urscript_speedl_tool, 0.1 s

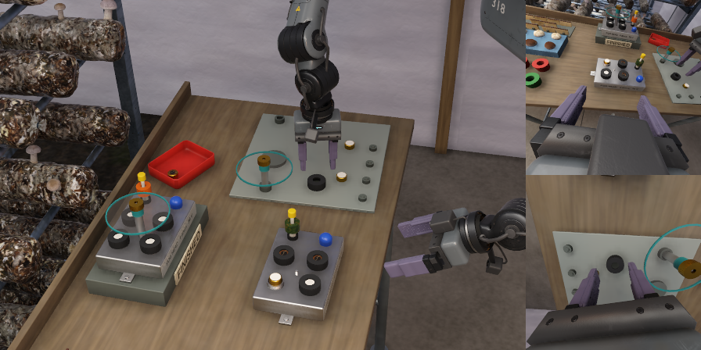R 71 1031 1370, 0 100 1, -100 0 -1, 52. L 195 949 1005, -81 50 30, 35 0 94, 94. Base. Camera 1111, -3 61 79, 100 5 0

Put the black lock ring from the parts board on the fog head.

speedl(in_tool([-0.024, 0.008, 0.096, 0.00, 0.00, 0.00]), a=5) # right
rq_move(114) # right
speedl(in_tool([0.000, 0.000, 0.000, 0.00, 0.00, 0.00]), a=5) # left
rq_move(0) # left
set_base([0.000, 0.000, 0.00])
